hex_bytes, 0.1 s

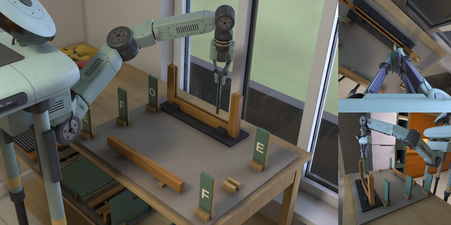R 196 773 1515, 2 99 14, 99 1 -15, 11. Base. Camera 1036, 1 52 85, 100 -1 0

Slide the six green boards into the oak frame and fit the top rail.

83783483E8477F7635FFF800800800
